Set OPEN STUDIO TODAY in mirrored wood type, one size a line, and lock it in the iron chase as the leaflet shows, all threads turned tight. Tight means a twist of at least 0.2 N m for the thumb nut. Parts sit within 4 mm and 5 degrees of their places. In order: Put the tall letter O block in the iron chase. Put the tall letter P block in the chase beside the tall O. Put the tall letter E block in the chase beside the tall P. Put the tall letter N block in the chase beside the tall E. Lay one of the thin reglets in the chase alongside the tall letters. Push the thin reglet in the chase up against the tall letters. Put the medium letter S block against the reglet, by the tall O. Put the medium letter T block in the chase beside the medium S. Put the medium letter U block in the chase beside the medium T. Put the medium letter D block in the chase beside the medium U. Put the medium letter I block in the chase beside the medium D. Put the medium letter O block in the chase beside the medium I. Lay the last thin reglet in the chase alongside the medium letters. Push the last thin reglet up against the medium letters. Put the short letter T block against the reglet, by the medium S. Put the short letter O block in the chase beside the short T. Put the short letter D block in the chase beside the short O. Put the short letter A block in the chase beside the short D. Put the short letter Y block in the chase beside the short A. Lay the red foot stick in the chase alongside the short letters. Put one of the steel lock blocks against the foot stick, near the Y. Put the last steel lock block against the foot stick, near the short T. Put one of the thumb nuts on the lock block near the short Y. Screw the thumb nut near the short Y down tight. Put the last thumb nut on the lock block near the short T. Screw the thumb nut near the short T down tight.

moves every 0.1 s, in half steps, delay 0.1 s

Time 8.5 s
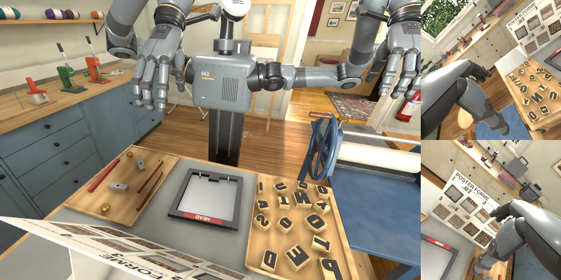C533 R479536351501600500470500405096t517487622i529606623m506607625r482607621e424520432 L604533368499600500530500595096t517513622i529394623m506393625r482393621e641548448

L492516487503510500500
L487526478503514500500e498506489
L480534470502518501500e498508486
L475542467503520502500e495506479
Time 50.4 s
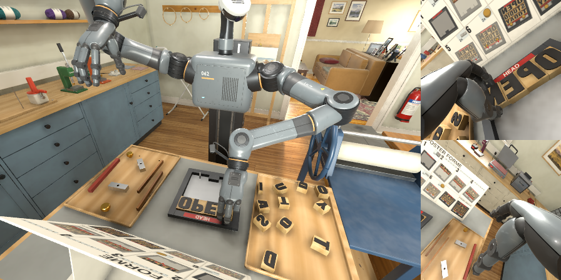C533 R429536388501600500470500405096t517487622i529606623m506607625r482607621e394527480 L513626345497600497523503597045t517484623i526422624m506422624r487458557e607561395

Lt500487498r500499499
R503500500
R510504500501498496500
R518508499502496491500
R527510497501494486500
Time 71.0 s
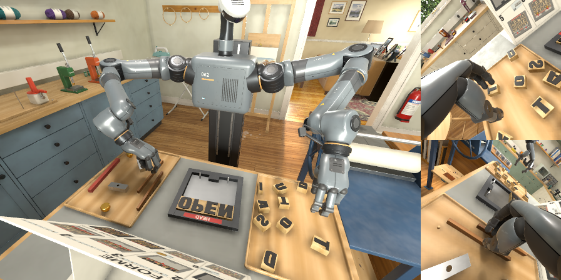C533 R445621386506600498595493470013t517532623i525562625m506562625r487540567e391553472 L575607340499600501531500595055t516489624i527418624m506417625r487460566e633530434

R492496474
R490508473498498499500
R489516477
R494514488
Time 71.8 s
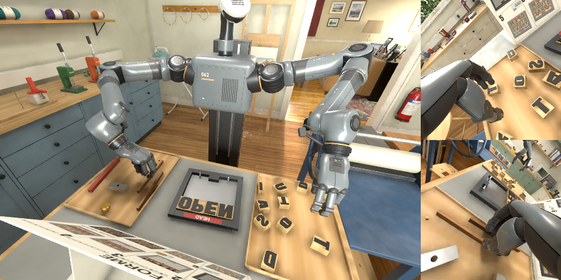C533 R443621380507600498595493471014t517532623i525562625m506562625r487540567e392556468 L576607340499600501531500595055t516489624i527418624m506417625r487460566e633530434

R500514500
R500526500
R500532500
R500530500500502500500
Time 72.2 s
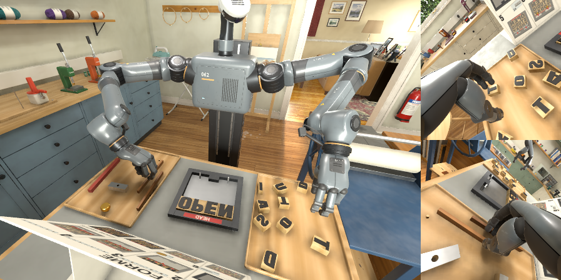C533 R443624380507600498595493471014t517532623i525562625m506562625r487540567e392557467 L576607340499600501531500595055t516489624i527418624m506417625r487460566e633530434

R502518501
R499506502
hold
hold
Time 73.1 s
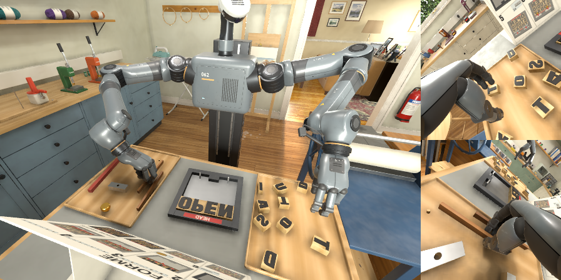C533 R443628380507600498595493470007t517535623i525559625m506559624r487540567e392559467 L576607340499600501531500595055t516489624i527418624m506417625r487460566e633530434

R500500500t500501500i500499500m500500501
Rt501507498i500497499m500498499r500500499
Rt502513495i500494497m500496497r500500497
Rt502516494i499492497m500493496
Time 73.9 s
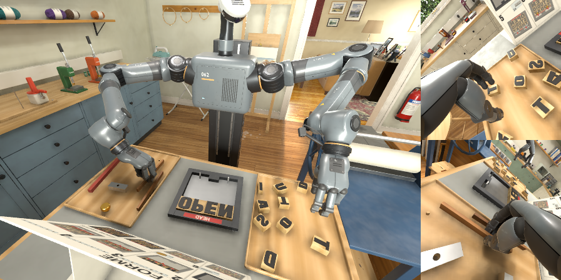C533 R443625380507600497595493470003t517537623i524557625m506557624r487540563e392558467 L575607340499600501531500595055t516489624i527418624m506417625r487460566e633530434

R532454491500526500500
R550472482500544500500r500500497
R564488477500552500500
R568496475500556500500
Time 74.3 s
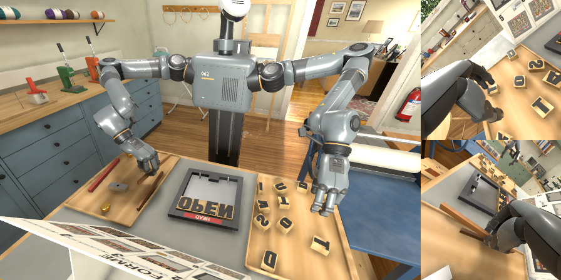C533 R450616377506600497588493453003t517537623i524557625m506557624r487540560e392552469 L575607340499600501531500595055t516489624i527418624m506417625r487460566e633530434

R572500476500556500500r500501499e505518479 Le500498500
R578500478497558500500e511558471
R585502476497564500500e524604461
R586500471497570500500r500501499e543618442
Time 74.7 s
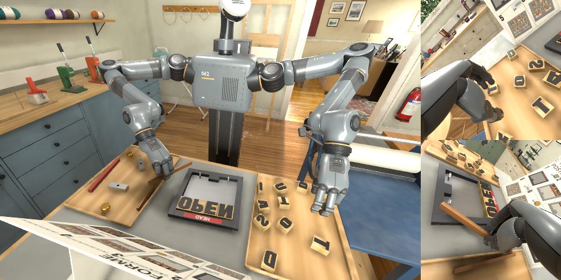C533 R465616373504600496562494421003t517537623i524557625m506557624r487541558e393556464 L576607340499600501531500595055t516489624i527418624m506417625r487460566e633529434

R593498464497578500500
R603498461497584500500
R595504465496576502500
R576512474498562503500
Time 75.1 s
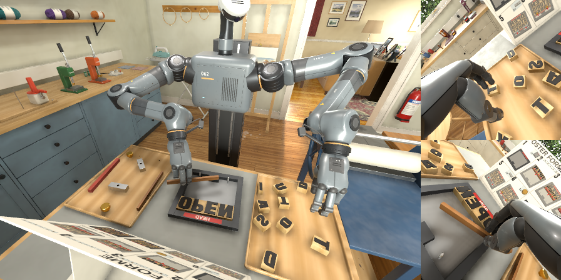C533 R484616366502600495511495401003t517537623i524557625m506557624r487542557e407578447 L575607340499600501531500595055t516489624i527418624m506417625r487460566e633529434

R547524487499540502500
R524532495499520502500
R506524499
R502510501
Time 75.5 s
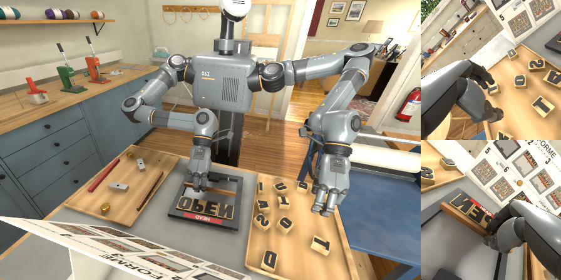C533 R496621362499600494479494402003t517537623i524557625m506557624r487542557e422585436 L576607340499600501531500595055t516489624i527418624m506417625r487460566e633529434

hold
hold
R500506503500500503500
R499512504498500506500
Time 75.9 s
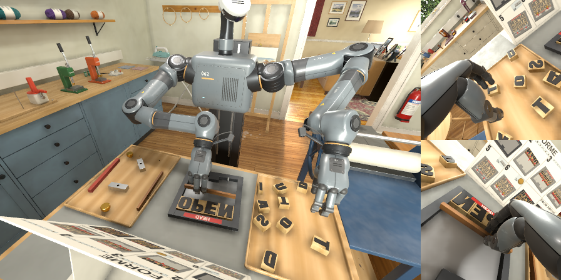C533 R496622362498600494479493403003t517537623i524557625m506557624r487542557e423586436 L576607340499600501531500595055t516489624i527418624m506417625r487460566e633529434

R499514504
R502514501497500500500
R502514501494500498500e495502506
R500514503492500497500
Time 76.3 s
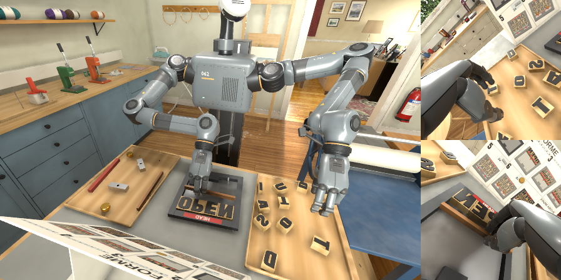C533 R496625363496600492479492403003t517537623i524557625m506557624r487542557e423587436 L576607340499600501531500595055t516489624i527418624m506417625r487460566e633529434

R499514504494500495500
R498514503495498496500
R499508502
hold
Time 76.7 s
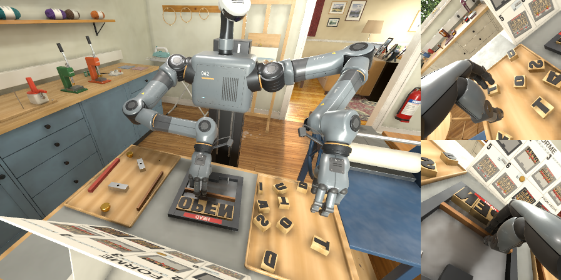C533 R496628363498599488479488403003t517537623i524557625m506557624r487542557e422588438 L575607340499600501531500595055t516489624i527418624m506417625r487460566e633529434

hold
R500500500
Rt501511497i499493498m500495498r500501500
Rt500504499i500498499m500498499
R500498500t500499500i500501500m500501500r500499500
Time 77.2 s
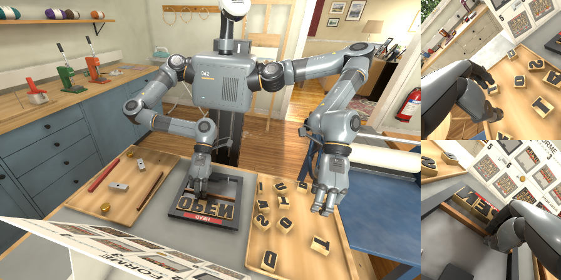C533 R496628363499599487479487403003t517537623i524557625m506557624r486542557e422588438 L576607340499600501531500595055t516489624i527418624m506417625r487460566e633529434

Rr500499500
Rt500499500i500502500m500502500
Rt500498500i500502500m500502500
Rt500496500i500504500m500504500
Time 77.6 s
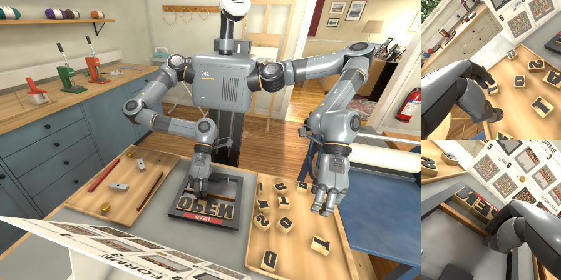C533 R496628363499599487479487403007t516535624i525559625m506559624r487542557e422588438 L576607340499600501531500595055t516489624i527418624m506417625r487460566e633529434

Rt500497500i500504500m500503500r500500501
Rr500499505
hold
R500498500
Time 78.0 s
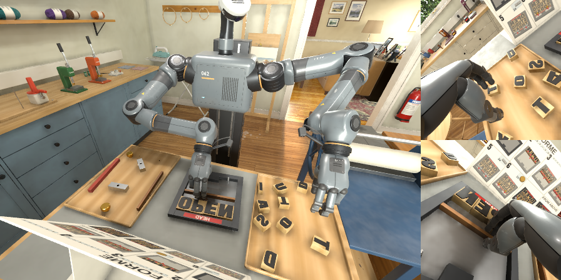C533 R496628363499599487479487403014t516532623i525563625m506562624r487541560e422588438 L576607340499600501531500595055t516489624i527418624m506417625r487460566e633529434

R500488500
R500474500
R502472504503500500500r500500503
R504476508506500499500t500499500r500500504
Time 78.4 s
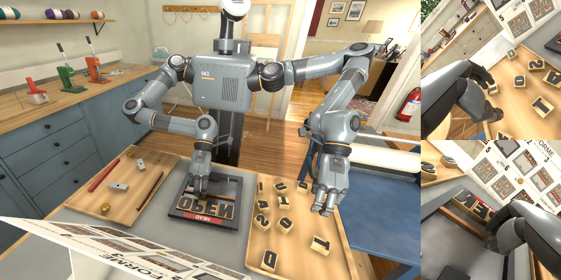C533 R496625363499599488479488403014t516532623i525563625m506562624r487541562e422587438 L576607340499600501531500595055t516489624i527418624m506417625r487460566e633529434

R511480518512500497500
R519482529522500497500r500500502
R530480547536500494500i500499500e520494480
R541476565550500490500e529494474
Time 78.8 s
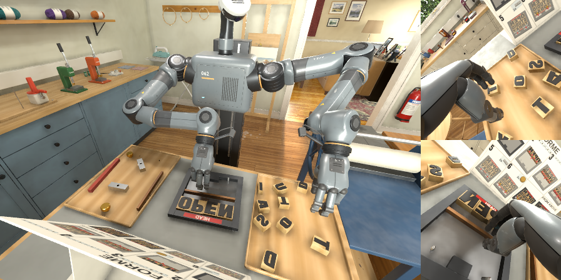C533 R499621369501600500479501402015t516531623i525563625m506562624r487541566e423586436 L575607340499600501531500595055t516489624i527418624m506417625r487460566e633529434

R549474576557500487500r500500501e535498473
R546476573554500487500e529482471
R534480555540500492500e515466473
R521488535528500496500e505466479
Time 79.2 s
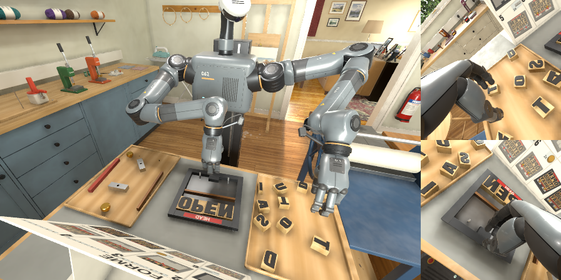C533 R509615385509592537481538410015t516531623i525562625m506562625r487541567e429585431 L576607340499600501531500595055t516489624i527418624m506417625r487460566e633529434

R510496517e501480488
R502498504506500499500
hold
hold
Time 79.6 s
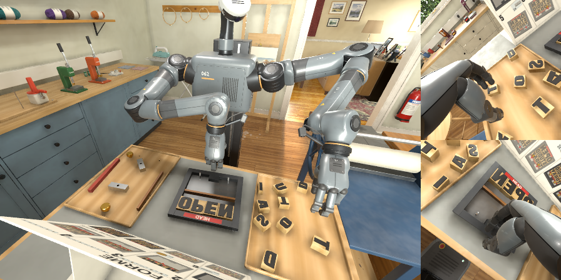C533 R511614389510588546481547414015t516531623i525562625m506562625r487541567e430580428 L576607340499600501531500595055t516489624i527418624m506417625r487460566e633529434

Rt501500500i500501500
Rt514505500i501509501m500506502r500499501
Rt538521492i504539498m500528506r500501518
Rt548539478i506563485m500558499r499524545
Rt535552463i507562475m500569485r494574545
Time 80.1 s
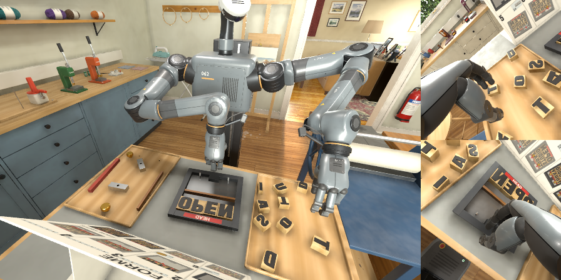C533 R511614389510588546481547414021t534537623i526576626m506572628r487539572e430580428 L576607340499600501531500595055t516489624i527418624m506417625r487460566e633529434

Rt504553458i504539476m500555477r491599511
Rt490535472i502518484m500528483r493576484
Rt489516488i501507492m500511491
Rt493505497i500504496m500505495r499510490
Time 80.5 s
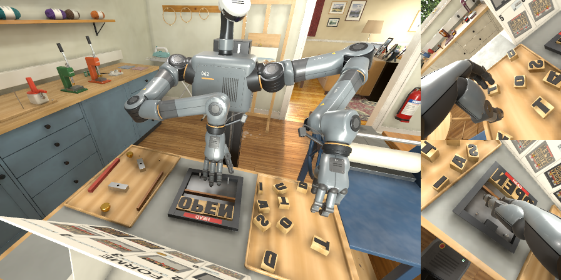C533 R511614389510588546481547414028t565598578i533639600m506645610r479634607e430580428 L576607340499600501531500595055t516489624i527418624m506417625r487460566e633529434

R500502500t496503498m500503496r500503497
R500514500t499501499m500503496r500502499e493490500
R500526500t499501499m500503496r500501499e488482499
R500532500t501500500e492490501
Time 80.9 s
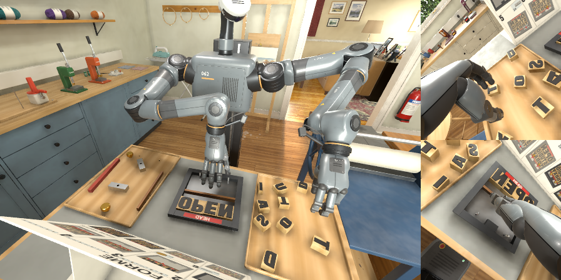C533 R511615389510588546481547414027t559603574i533643596m506650605r478644597e429579428 L576607340499600501531500595055t516489624i527418624m506417625r487460566e633529434

R500532500t499500500e495504504
R500524497t499500500m500501499
R498514493t497501500
R497506488t499501500
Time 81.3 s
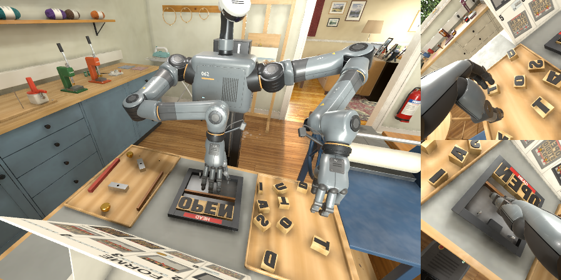C533 R511622389510588546481547414029t560602574i533643596m506653602r478644597e428579428 L576607340499600501531500595055t516489624i527418624m506417625r487460566e633530434

R496502485t498501500
R496500482t499500500
R496500482t501500500
R496500482t501500500
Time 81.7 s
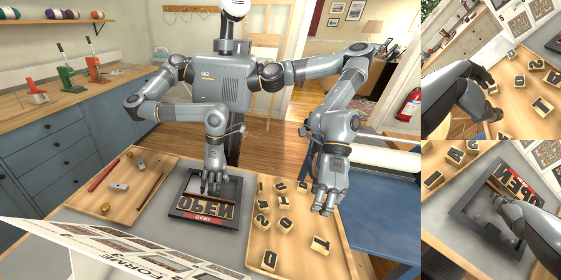C533 R510622385510588546481547414028t558603574i533643596m506653601r478644597e429578428 L576607340499600501531500595055t516489624i527418624m506417625r487460566e633530434

R496500482
R496500485t499500500
R497500488
R497500490
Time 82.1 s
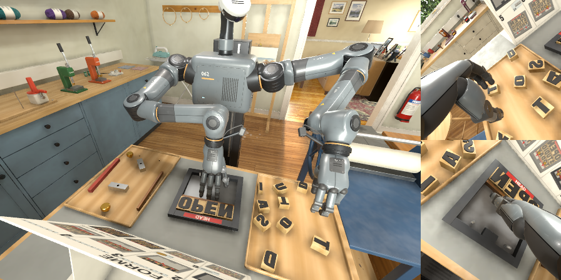C533 R509622382510588546481547414028t559603574i533643596m506653601r478644597e429578427 L576607340499600501531500595055t516489624i527418624m506417625r487460566e633530434

hold
R501498506
R502494511
R503482512
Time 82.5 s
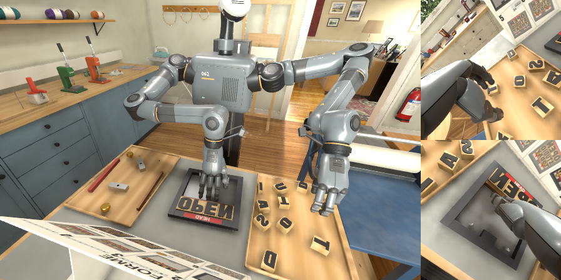C533 R509622381510588546481547414028t558603574i533643596m506652602r478644597e429578427 L576607340499600501531500595055t516489624i527418624m506417625r487460566e633530434

R501470508
R501464506
R501466506
R500478503
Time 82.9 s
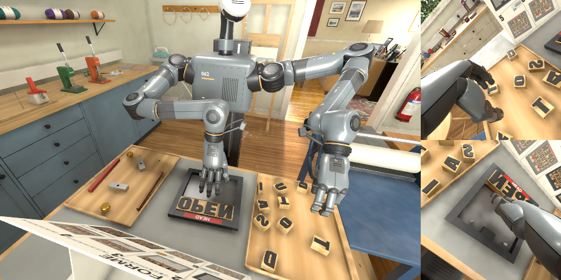C533 R510617383510588546481547414028t558603574i533643596m506653601r478644597e429576427 L576607340499600501531500595055t516489624i527418624m506417625r487460566e633530434

hold
R500498500
hold
hold
Rt510493504i499495505m500498502r500499502
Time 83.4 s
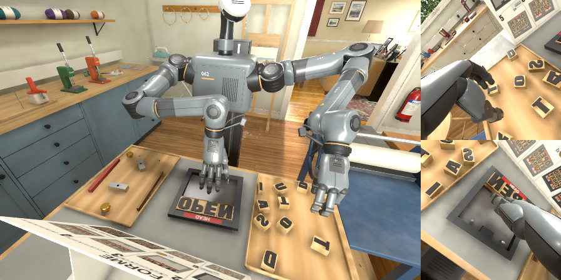C533 R510614383510588546481547414028t558603574i533643596m506653601r478644597e429575426 L576607340499600501531500595055t516489624i527418624m506417625r487460566e633530434

Rt522468520i498484515m500488511r502479516
Rt514438538i497475521m500471519r507428519
Rt480415545i496469521m500466519r508403485
Rt440415529i498479512m500469511r506425456
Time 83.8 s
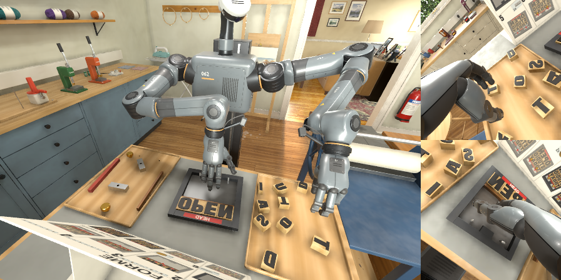C533 R510614383510588546481547414051t578560602i531624614m506632617r483593619e429575426 L576607340499600501531500595055t516489624i527418624m506417625r487460566e633530434

Rt445444511i499488505m500481504r502468456
Rt470471498i500497501m500491501
Rt488489497r500499493
Rr500501495
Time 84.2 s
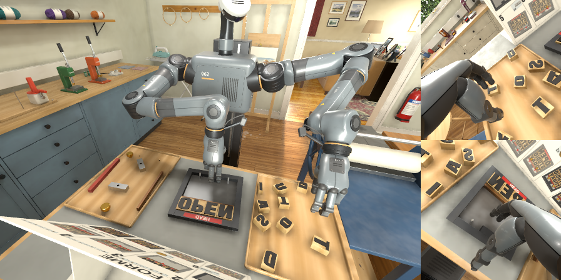C533 R510614383510588546481547414096t522490623i529607623m506607624r487539571e429575426 L576607340499600501531500595055t516489624i527418624m506417625r487460566e633530434

hold
hold
R500486500t500502500i500496501m500498500 L483504500500488500500t500499500i500501500m500501500
R497472500t500507502i499488502m500493500 L464512498500472500500t501498500
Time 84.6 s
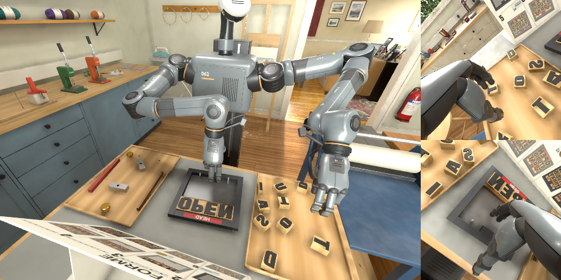C533 R510614383510588546481547414096t517487622i529607623m506607624r487541567e429575426 L575607340499600501530500595055t516489624i527418624m506417625r487460566e633530434

R489466502498500499500t500513502i498483502m500488500e484468498 L434522496500452500500t501493500i500503500m500503499r500500499
R476468502496500499500t500514501i499486500m500488500e470454503 L407528491500434500500t500499500i500501500m500501499r500500501e469558403
R459478502493502502500i499489500m500488500e462466514 L391530489500424500500t500494499i500504500m500504499r500500499
R442490505490500503500t500505500i499489500m500488500 L390528491498422499500t500501500i500501500m500501500r500500501
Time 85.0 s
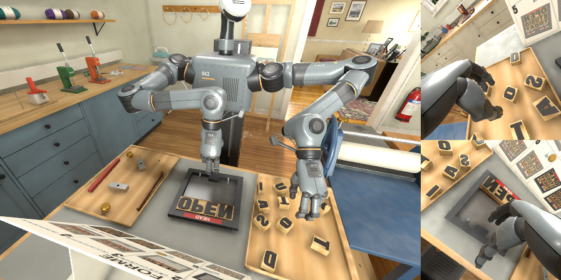C533 R506607384510590543481545412075t517499624i527588625m506594624r487541567e426569426 L560612339498600502491498600049t517485624i527420624m506419624r487460566e630538421

R420498508488500503500i499488500m500488500 L406530496498432499500
R401498509485500504500t499502498i499488500m500488500 L428528497498450499500
R392498512482500504500t500508499i499488500m500488500 L456530500500468497500
R392498512482500504500t500511500i499488500m500488500 L477530501501482498500
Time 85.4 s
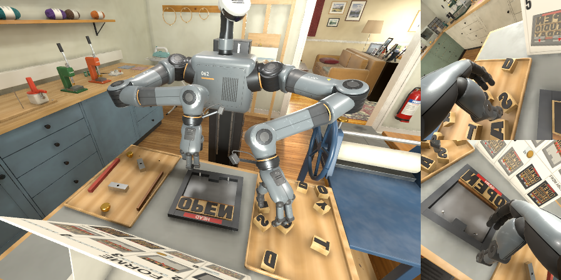C533 R488606384508594534480535408055t517505624i526574625m506579624r487541567e413567436 L542619337499600501449499586048t517486624i526421624m506420624r487460567e614552399

R393498511482500504500t500512500i499494500m500488500 L492520501
R392498508482500504500t500512500i500496500m500495500
R391500509482500504500t500511500m500495500
R390500511482500507500t500511500
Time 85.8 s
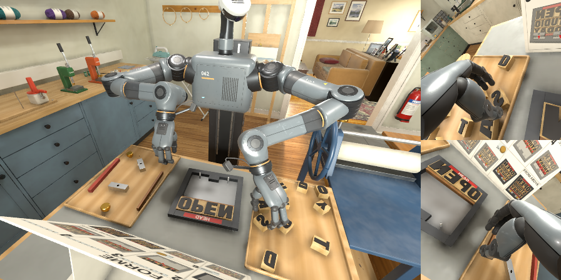C533 R464606385506598520479521404030t517519624i525565625m506567625r487541567e398565456 L541622337499600502445498583049t517486624i526421624m506420624r487460567e609556395

R389498513481500506500t500501500i500498500
R393498511482500504500t500505499i500496499m500495499r500500498
R406500510485500504500t500504500i500500499m500499500r500499500
R421500506488500503500t500505499i500499499m500499499
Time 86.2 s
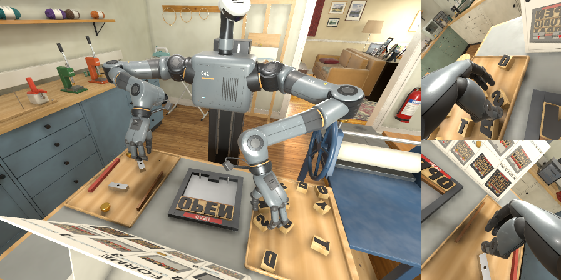C533 R440606387502600506479507403019t517526623i525562624m506562624r487541566e390557479 L540622337499600501445498583049t517486624i526421624m506420624r487460567e609556395

R442500505490500503500t500500501i500502500m500502500r500500501
R459502502493500502500t500501501
R479502502
Rt500501500
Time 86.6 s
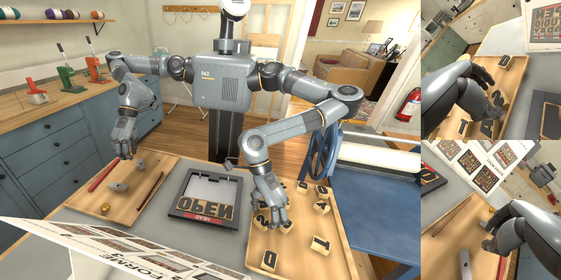C533 R429606387500600500479500402018t517529624i525563624m506564624r487540567e390549491 L541622337499600501445498583049t517486624i526421624m506420624r487460567e609556395

hold
hold
L500510500
L500518500
L500524500
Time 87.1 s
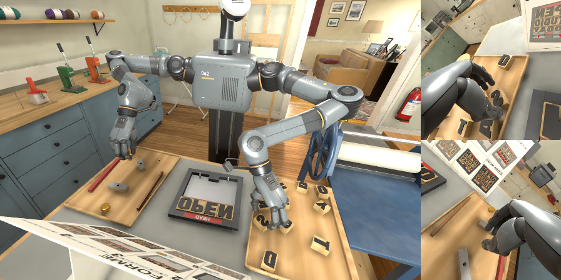C533 R429606388501600500479500402018t517529624i525564624m506564624r487540567e390548492 L541623337499600501445498583049t517486624i526421624m506420624r487460567e609556395

L500522500
hold
hold
L500500500
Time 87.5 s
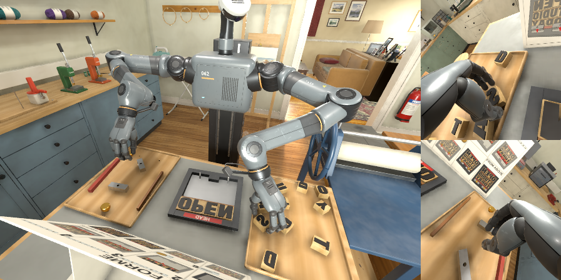C533 R429606388501600500479500402018t517529624i525564624m506564624r487540567e390549492 L540627337499600501445498583049t517486624i526421624m506420624r487460567e609558395

hold
Lt500497500i500503500m500502500
Lt500495500i500505500m500504500
hold
Lt500496500i500504500m500504500
Lt499500500i500501500m500504500
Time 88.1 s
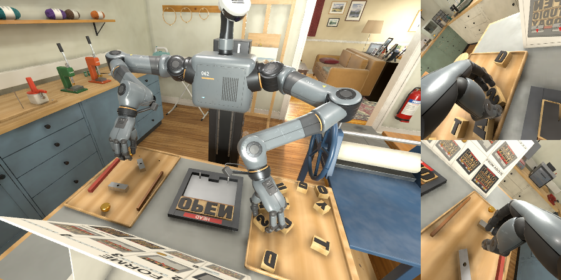C533 R429606388501600500479500402018t517529624i525564624m506564624r487540567e390549492 L540627337499600501445498583041t517482624i526425624m506424624r487460567e609558395

Lt500501500i500499500m500504500
Lt500498500i500501500m500499500
Lt501491499i500503500m500501500r500499498
Lt501486498i500506499m500504499r500500497
Lt501487498i500506499m500506499r500500497
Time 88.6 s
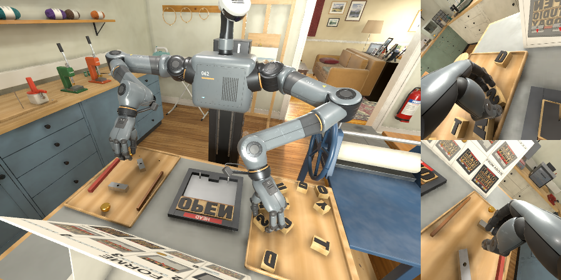C533 R429606388501600500479500402018t517529624i525564624m506564624r487540567e390549492 L540627337499600501445498583039t517481624i526426625m506425624r487460566e609558395

L500496500t501487498i499508499m500507499r500500497
L500482500r500500497
L499464502m500507498r500500497
L495448504500502500500r500500497
